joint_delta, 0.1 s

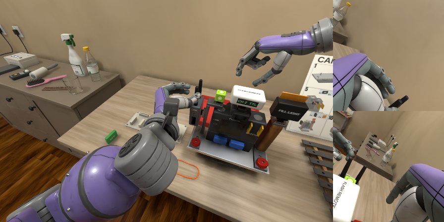R joints 129 69 -82 96 121 -56 -31, 553 -231 259, 18 25 -95, 55 78 31, 22, tips 15 21 124, 15 72 125, 6 43 74, -10 40 66. L joints 68 16 -56 136 -19 -83 134, 500 -63 240, 60 -79 -13, -79 -61 2, 23, tips 15 -28 124, 23 -65 125, 7 -65 125, -10 -40 66. Torso joints 369. Base. Head 0 40. Camera 189 0 438, 77 0 -64, 0 -100 0

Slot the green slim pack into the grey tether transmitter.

R499500500500500501499501t500500500i500500500m500500500r500500500 L501523509542517476496501t500500500i500500500r500500500 B500500500
